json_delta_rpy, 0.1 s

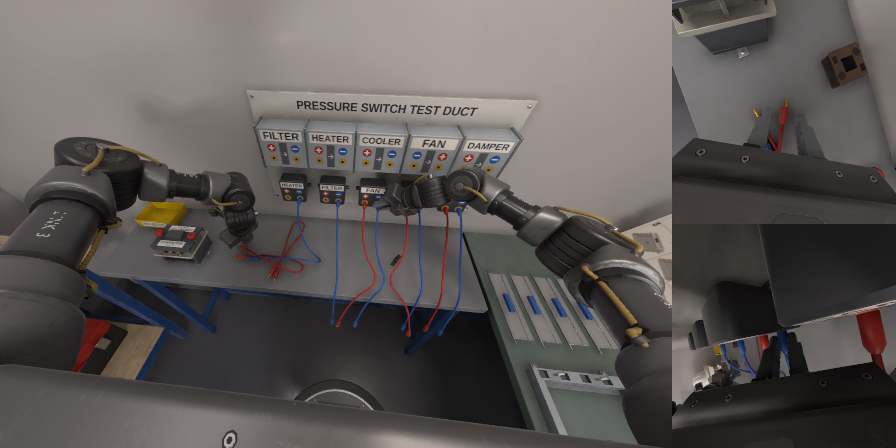R 682 -84 1008, 42 59 -70, 0 -76 -64, 12. L 563 391 910, 24 39 -89, 86 -50 1, 32. Base. Head 6 49. Camera 118 7 1537, 66 7 -75, 10 -100 0

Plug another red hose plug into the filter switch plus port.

{"right": {"position": {"x": 1.1, "y": 0.2, "z": -0.4}, "grip": 0.00}, "left": {"position": {"x": 6.4, "y": 0.5, "z": -4.6}, "rotation": {"roll": 0.0, "pitch": 0.5, "yaw": 0.0}}, "base": {"forward": -0.3, "left": 0.0, "turn_left": 0.0}}
